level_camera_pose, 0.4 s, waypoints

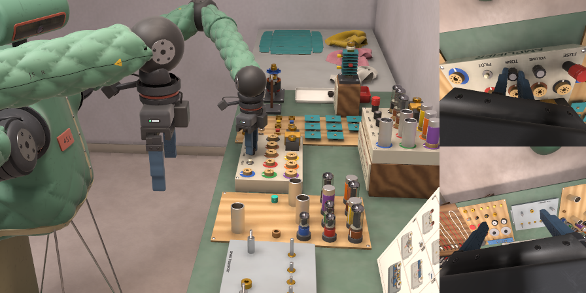R -105 445 880, 0 100 0, 7 0 100, 110. L 73 738 1559, 1 100 0, 46 -1 89, 20. Base. Camera 793, -1 42 91, 100 3 0
R474611470500600500507500600110 L518685640501600500546499589020 B500500500

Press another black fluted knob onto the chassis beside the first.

L518689640500600500546500589000
